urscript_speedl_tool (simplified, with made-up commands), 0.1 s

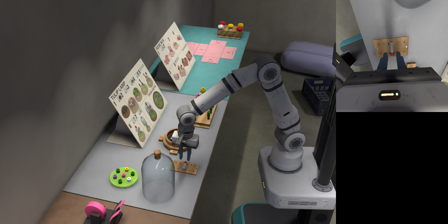R 63 1147 1344, -1 100 0, -96 -1 29, 24. Camera 1209, -1 56 83, 100 1 0

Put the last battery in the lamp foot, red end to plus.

speedl(in_tool([0.004, -0.005, 0.017, 0.00, 0.00, 0.00]), a=5)
rq_move(200)
